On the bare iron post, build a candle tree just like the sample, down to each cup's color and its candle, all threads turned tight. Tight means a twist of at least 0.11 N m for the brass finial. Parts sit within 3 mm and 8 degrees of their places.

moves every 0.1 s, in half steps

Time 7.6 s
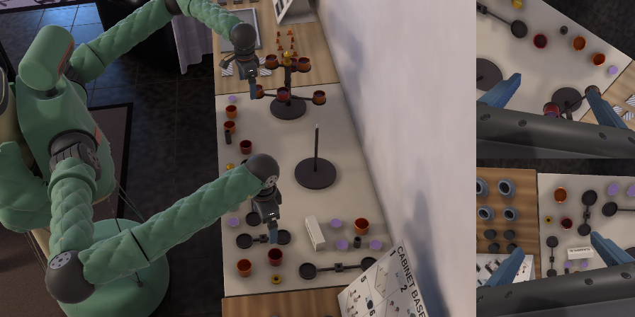C546 R496784463500600500469500595110e379744404 L488786616500600500469500595110e413748719

R492498499e536454527 L496502502
R492482495 L498498500
R490482499e534442528 L494490502e519514485
R492486499e546470521 L496484502e519508485
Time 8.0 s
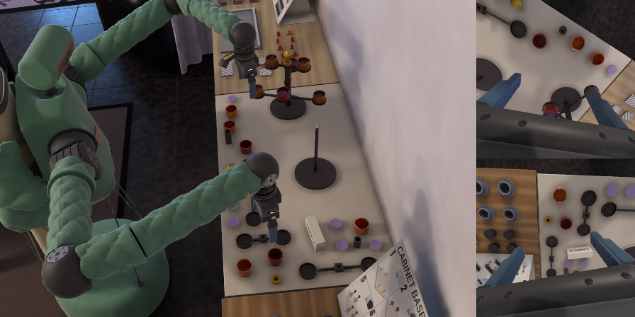C546 R496783464500600500469500595110e378740405 L487785617500600500469500595110e413747719

R494476494e544458521 L498478498e519498483
R494472494e544452521 L498472498e519494483
R492462497e544442521 L498462498e519486485
R490454499e544436521 L496456500e519480485
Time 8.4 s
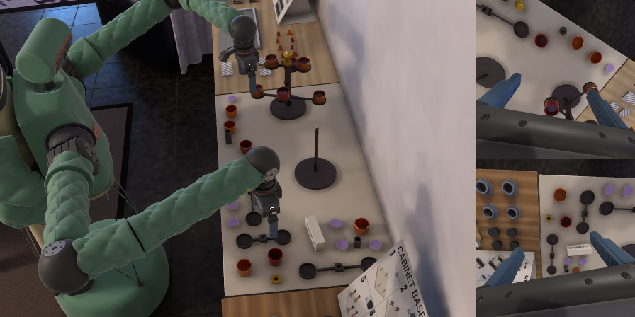C546 R497776463500600500469499595110e378734405 L488778616500600500469500595110e413741719

R490446499e544430523 L496450502e519476485
R492442497e544428523 L496444502e519472483
R494442496e544426523 L498442500e519470481
R492448497e546432523 L496450498e519474483
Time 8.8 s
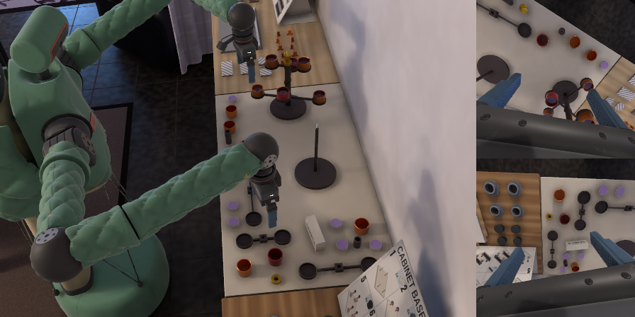C546 R496765463500600500469500595110e377723405 L488767617500600500469500595110e412731719

R492450497e544434523 L498454500e519478483
R492454497e544436523 L498458500e519482483
R492458499e546440523 L496464500e521486482
R492458499500500498500e546440521 L496464500e521484484
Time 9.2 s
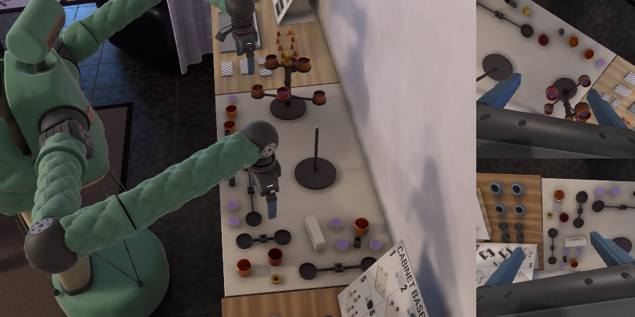C546 R497756463500600500469500595110e377714405 L488758617500600500469500595110e412722719

R492450497e544434523 L496456502e521478482
R490454497e544434523 L496458500e521480482
R490450497e546434523 L496456500e521480482
R490446497e546432523 L498454500e521478482
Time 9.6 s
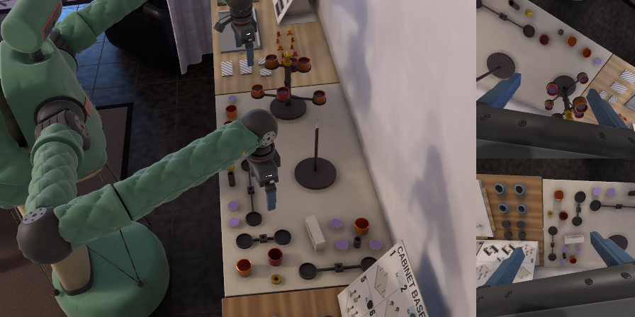C546 R496747463500600500469500595110e377705405 L487749617500600500469500595110e412713719

R492446497e546432523 L498454500e521478482
R492444497e546430523 L496452500e521476480
R492446497e546432523 L496456500e521480482
R490442497e544430523 L496454500e521478480
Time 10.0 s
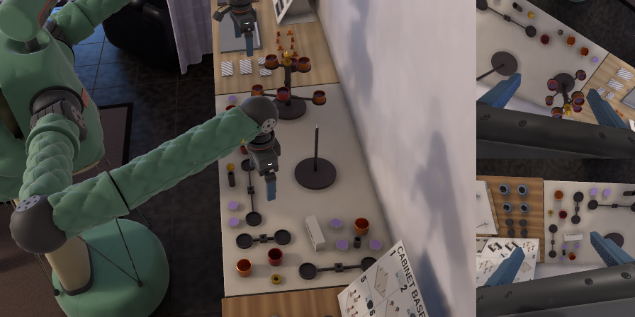C546 R497738463500600500469500595110e377696405 L488740617500600500469500595110e412703719

R490444497e544432523 L496456500e521480480
R490444497500502496500e544434523 L496458500e521480480
R492444497e544434523 L498460500e521482480
R492444497502500496500e544434523 L498460500e523484480
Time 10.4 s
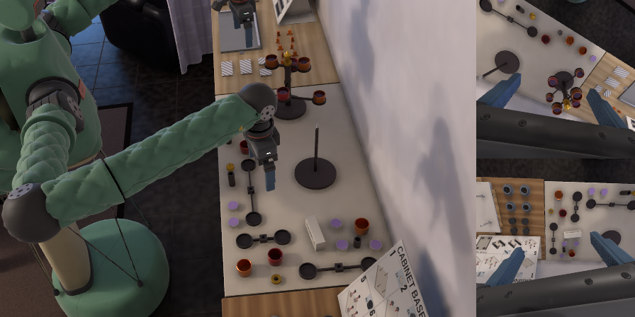C546 R496730463500600500470500595110e376687405 L488732617500600500469500595110e412694719

R490440497e546434523 L496456500e523482480
R490438497e546432523 L496454500e521478480
R490438497e546432523 L496456500e521480480
R490438497e546432523 L496458500e523482480
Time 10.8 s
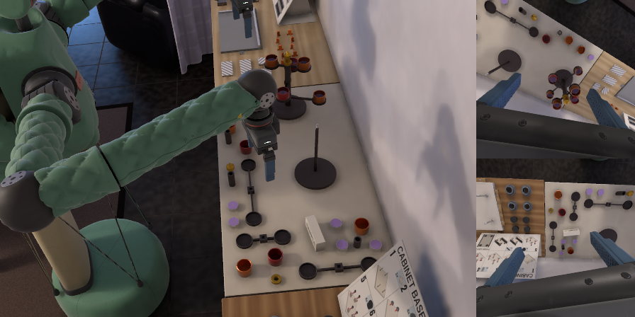C546 R496720463500600500469500595110e376678405 L488722617500600500469500595110e412686719

R490434497e546430523 L496454500e523480480
R490432495e546428523 L498450500e523476480
R490430495e544426523 L498452500e523474480
R490430497e544428523 L496454500e523476480
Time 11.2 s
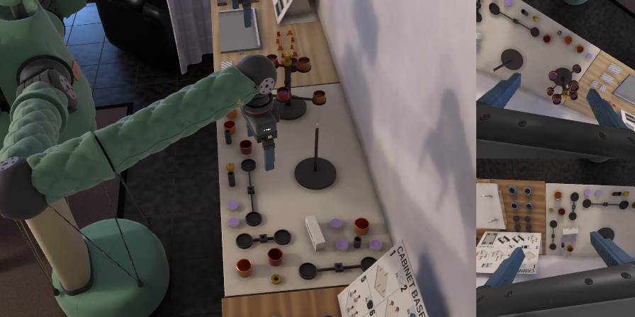C546 R496710463499600500469500595110e376668405 L488713617500600500469500595110e412676719

R490426497502500494500e544428525 L496452500e522476478
R490432497e544432523 L496456500e522480478
R490432495e544432523 L496458500e522482478
R490434495502502494500e546432523 L496460500e523482480
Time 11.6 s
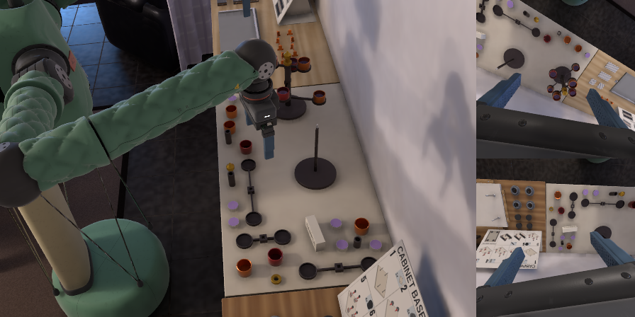C546 R497701463500600500469500595110e376659405 L488703617500600500469500595110e412667720

R490436495e546434523 L496462500e523484480
R488444497e546442521 L496472500e525490480
R488450497e548452523 L496478500e524500478
R490458495e548462523 L496486500e524510478
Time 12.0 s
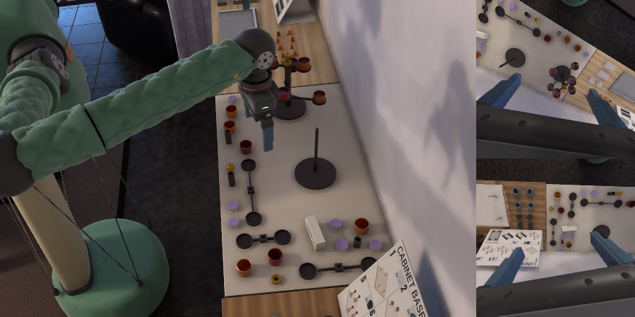C546 R496696463500600500469499595110e376651405 L487698617500600500469500595110e412660720

R490464495
L498496500
hold
hold
hold
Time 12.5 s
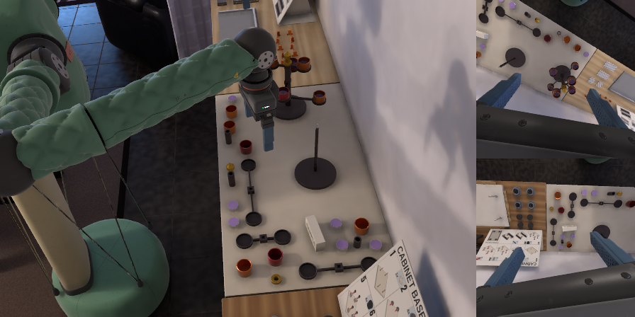C546 R497696463499600500470499595110e376651405 L488698617500600500469500595110e412659720

B502500495
R490466497501500492500 B507499483
B514497467
B520495453
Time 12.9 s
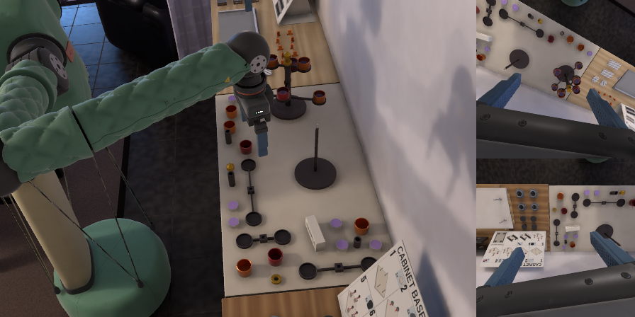C546 R493694455501600500474500597110e370651402 L491697609500600500474500597110e422659715

B524494444
R494484491 B525494442
R487484497 B523495446
R480472503499500496500 B519495454
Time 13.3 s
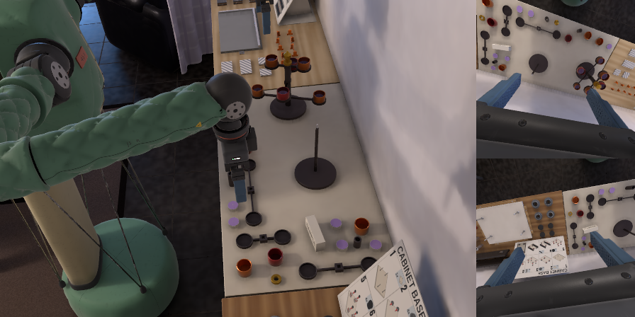C546 R482697426500600501490499599110e351651395 L505699578500600501490499599110e452659695

R479458506 B512497470
R480444509499500490500 B505498486
R482438508499500485500
R484436503
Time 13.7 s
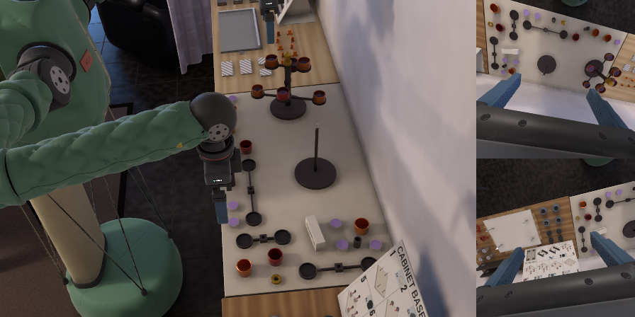C546 R475698419498600500495500600110e344651393 L507698569500600500495500600110e460659690

R490442495
R496454489500502489500
R499470490
R494480494
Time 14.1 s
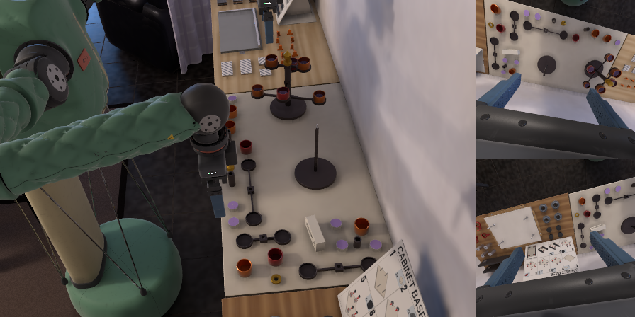C546 R475694418502600500495500600110e343651393 L507698568500600500495500600110e461660687

R489484500501500496500
R484480503
hold
R486474503500500494500e550444523 L494500506
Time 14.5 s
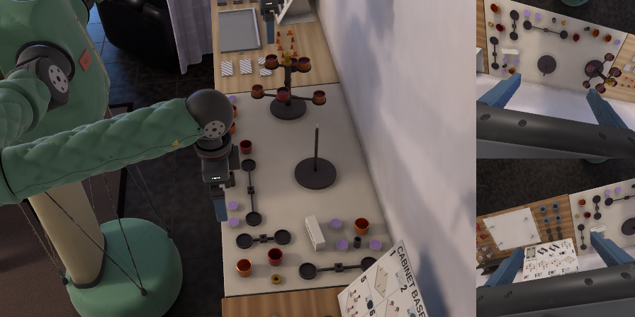C546 R476696418500600500495500600110e343651393 L507698569500600500495500600110e461659688

R489472500500500494500e552444522 L495502504 E508510
L496502501 E526534
E547561
E560577
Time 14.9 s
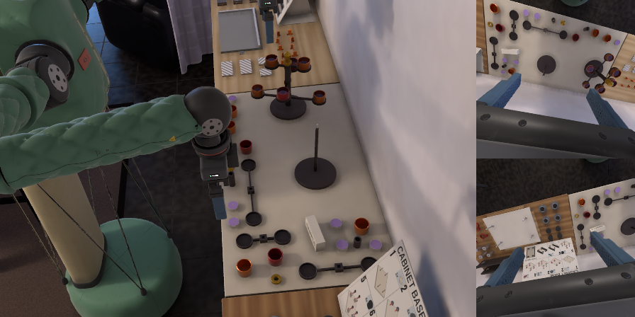C546 R475695419501600501495499600110e343646395 L507698570500600500495500600110e461660688

E556572
hold
hold
hold
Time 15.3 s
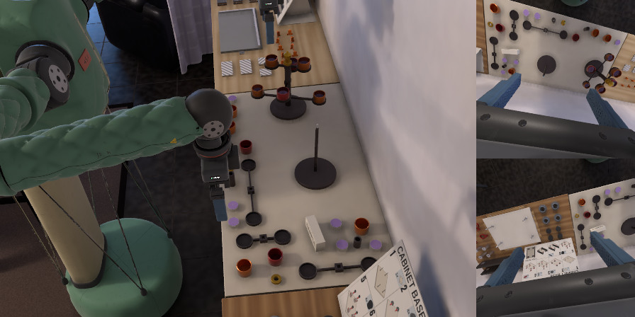C546 R476696418500600501495499600110e343646395 L507698569500600500495500600110e461660689

hold
hold
hold
hold
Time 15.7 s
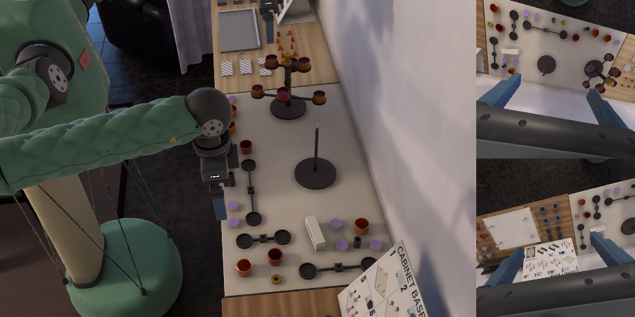C546 R476696418500600501495499600110e343646395 L507698569500600500495500600110e461660688

L494510496500498500460
R490476501 L490522493500494500460
L485538485500492500460
L483552477498488500461
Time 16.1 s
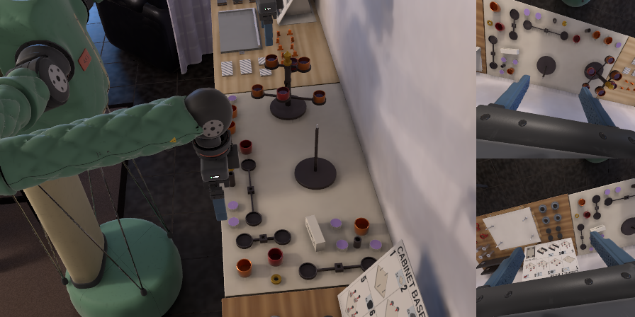C546 R476696418500600501495499600110e343646395 L506703567500600501492499600072e461661687

L478574469498484500500
L474590462500480500500
L469598458500478500500
L469600456500476498500e529562446
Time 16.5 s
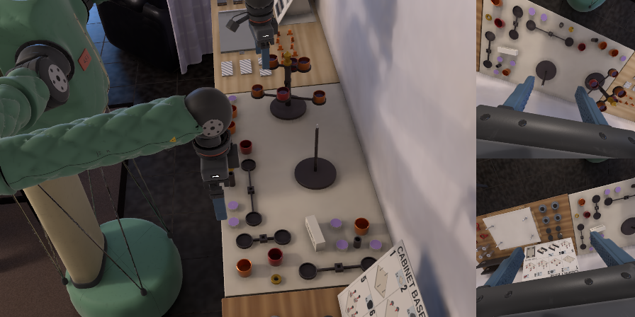C546 R476696418500600501495499600110e343646395 L501720560500600500478499598058e465669683

L467602458500476498500e527566448
L467602456498478500500e527570444
L469602458498478500500e525574446
L469602458498478500500e523572445
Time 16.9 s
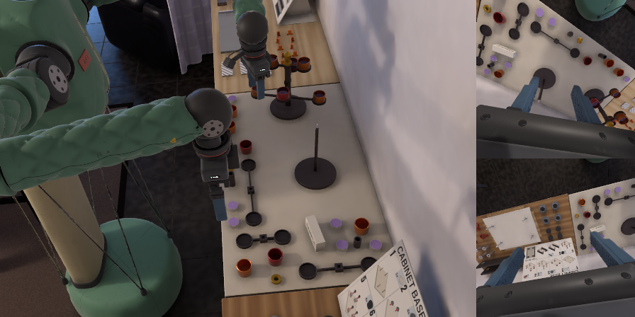C546 R476696418500600501495499600110e343646395 L495741551500600500462500593054e469678676

L467604456500476500500
L469602456500476500500
L467602456500476500500
L467604456500478498500
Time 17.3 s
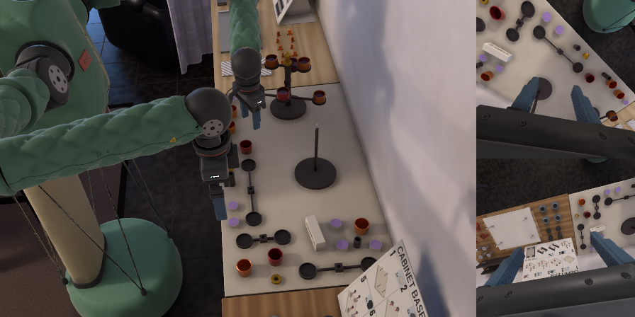C546 R476696418501600501495499600110e343646395 L489763541500600501447499585054e472689666

L469602458498478498500
L469602458498478500500
L469604458498476500500
L469602456500476498500
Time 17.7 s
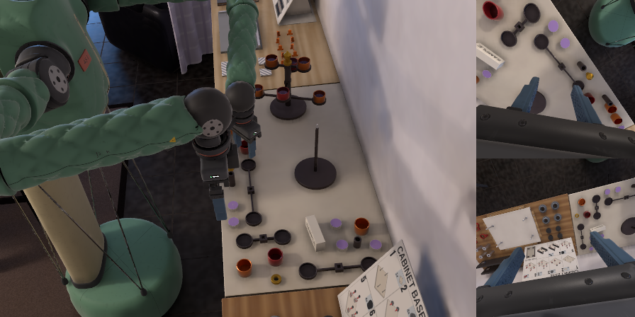C546 R476696418501600501495499600110e342646395 L484782533500600500436499577054e473702657

L469602456500478498500
L469602456500478500500
L467604456498476500500
L469600458498478498500
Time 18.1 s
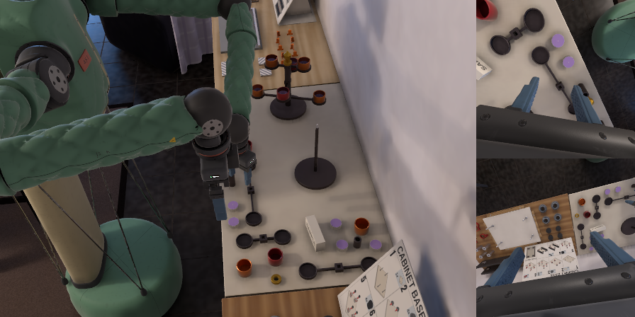C546 R476696418501600501495499600110e343646395 L478803524500600501424499565054e473716645

L470600460500478498500
L472594462500480500500
L476580467500482500500
L480566473498484498500
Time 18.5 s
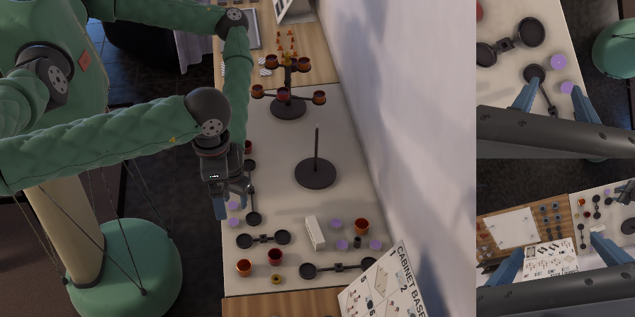C546 R475695418501600501495499600110e342646395 L473825515500600501414499551054e470730635

L485546481498490498500
L487532489500494500500
L494514494500496500500
hold
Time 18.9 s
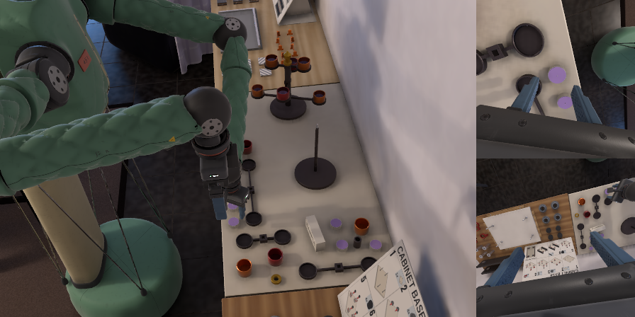C546 R475695418501600501495499600110e342646395 L471832512500600500411500546054e468735632

hold
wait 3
L494500500
hold
hold
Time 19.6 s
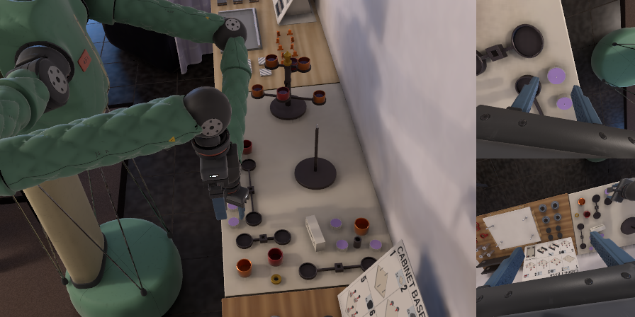C546 R475695418501600501495499600110e342646395 L470832512500600500411500545054e468735632

hold
R485488511496494494460 L496510500
R477496519491488491460 L494522500
R469506524485482485460 L492538500
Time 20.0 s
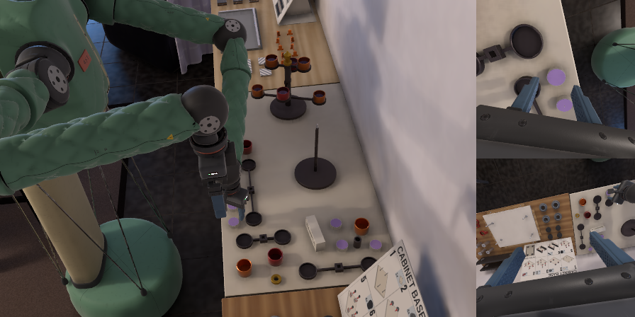C546 R474697420503600498491502600098e341647395 L470834511500600500411500545054e468736631

R467516522479476479460 L494548500
R480514503472476468465e506500500 L496544502
R499508480469478456500 L496532502500500498460
R518502461467478450500 L496518502500500500460
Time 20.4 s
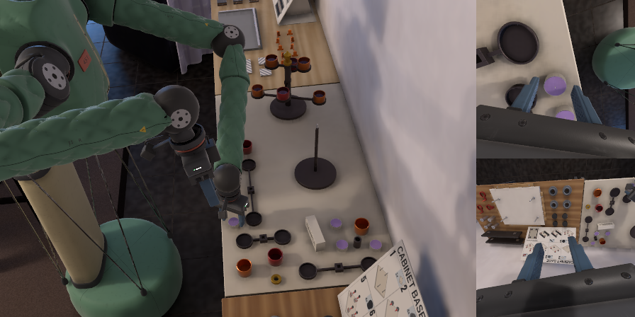C546 R471700421521597485479519596041e327644397 L470842511500600500411500545054e466741630

R531494450467478446500 L498506500500500500460
R541486447467478446500 L500500500500500500462
R545478449467478444500
R544472459467474446500 L498502502
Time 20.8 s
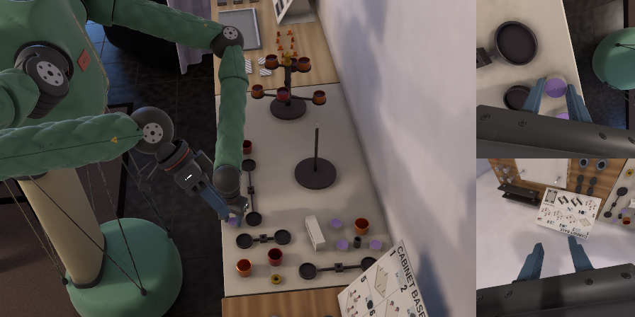C546 R479698409561573470479552583041e314644400 L469843511500600500411500545036e466741630

R540468472467470448500
R535466488467468450500
R532468502467466452500 L498498502
R529472520465462456500 L498490502
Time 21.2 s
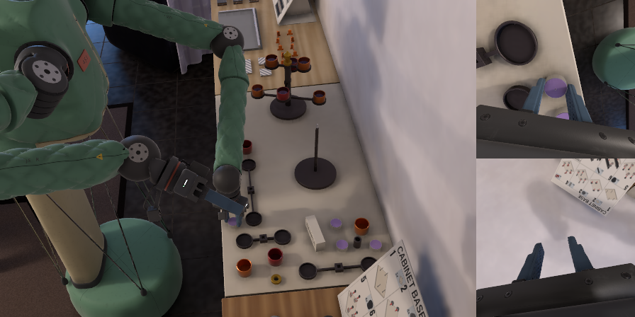C546 R486692405588540473485575564041e307652399 L469843512500600500411500545036e466741630

R526478532466460460500 L498480500
R521486543468462468500 L496472504
R515492551470464472500 L497464510
R509496556473466478500 L497464518500498500500
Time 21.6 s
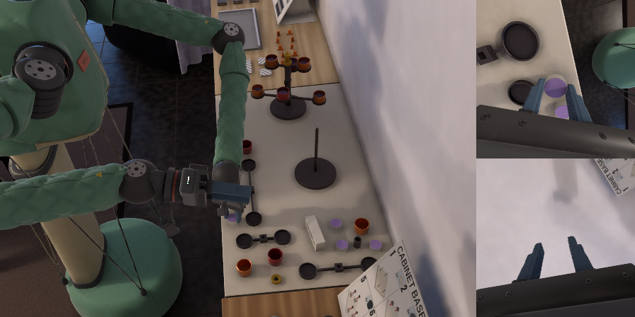C546 R491689412598516490490589544041e306670394 L469839512500600500411500545036e467738632

R506502560475468481500 L496468530500496500500
R504506560477468483500 L495472542500494500500
R502508558477470485500 L495476548500492500500e504492532
R500512562475468485500 L495476556502490500500e502492540
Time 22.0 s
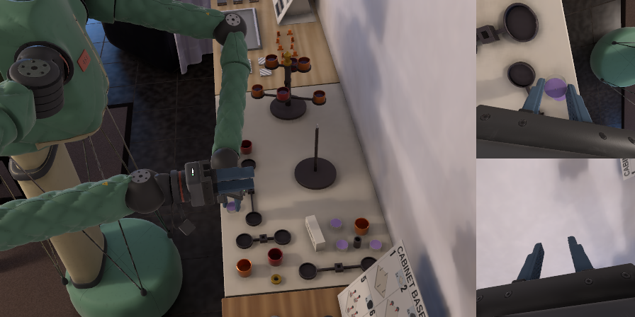C546 R493690425599502514494597523041e308685391 L469832520500600499409500542036e469734640

R498518566475468487500 L496478562502490500500e501494548
R496522568475468489500 L494478568500490500500
R495530580471462490500 L495476580500488500500
R492540597465454490500 L494474597500484500500
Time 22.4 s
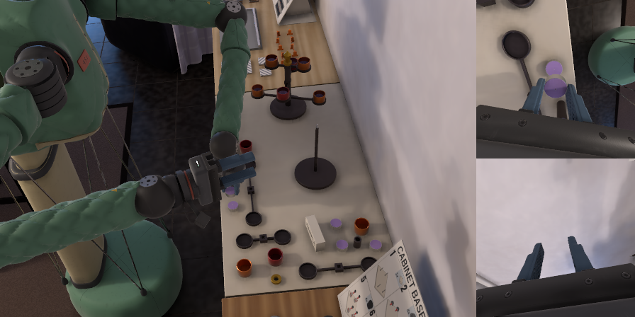C546 R493694437594499533498600507041e313698389 L469827532501600500407501536036e469729654

R488548605461450492500 L494478607500484502500
R484556607459450492500 L493482611500484502500
R480562603458450495500 L493486613502482500500
R480568599458450497500 L493490615502482500500
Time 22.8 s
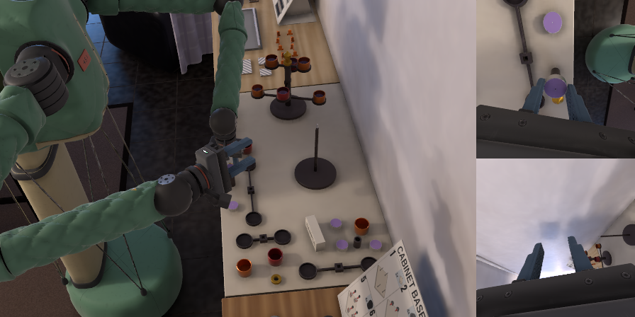C546 R491707461575510566508597476041e323701387 L468822556500600499403501523036e466726677

R479572591456450499500 L493494615502482500500e472492594
R479572585456450499500 L493498615500484502500e466492594
R479574581454450499500 L493500617500484500500e460494595
R483572575452452501500 L493502617500482500500e455498591
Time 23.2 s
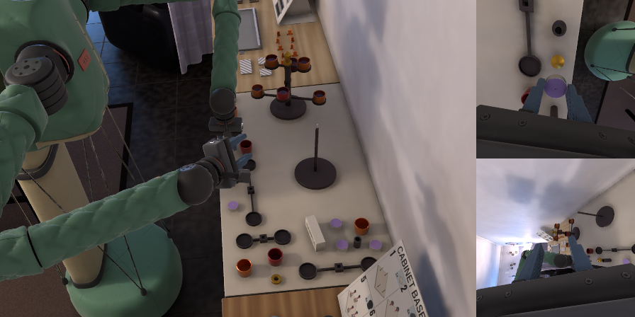C546 R488722479548533581523585452041e338698386 L468821580500600499401500511036e458722700

R486568567452456501500 L493504613502484500500
R488564563450454499500 L493504615502484500500
R494560560450456499500 L493508615500486500500
R500556560450456499500 L493514617500488500500e445492577
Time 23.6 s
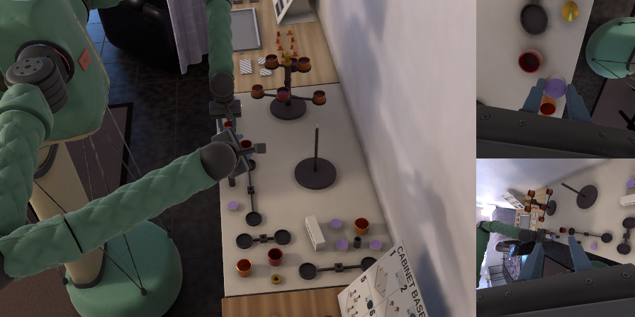C546 R486735492523561576541565436041e358696386 L467822603501600500400501499036e446720721

R506550562450456497500 L493520613500492502500
R510544564450454495500e685486547 L494524605
R516538573451454491500e692482558 L493526591502498500500
R521530585453454489500e697478572 L495524576
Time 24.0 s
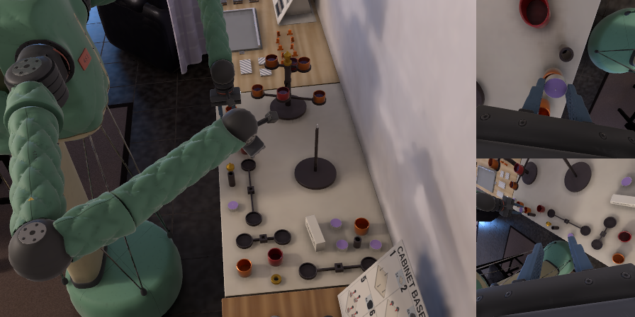C546 R488744504506582558562542434041e386694392 L466825623500600500400500495036e433718737

R522524597457456489500e698478588 L495518554
R523518609459458486500e697476602 L494512538
R521512615465460484500e683476609 L495508520
R517506615471464484500e663476610
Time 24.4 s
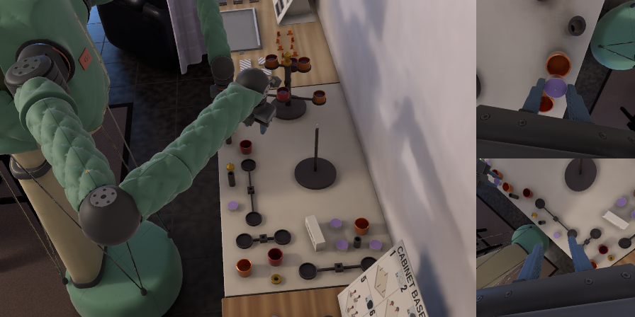C546 R494749527500596529585515450041e417688407 L466829633500600500400500495036e428717742

R510502598479472485500 L496502502
R503498582485478489500
R500500562492484493500
R499498552494486492500
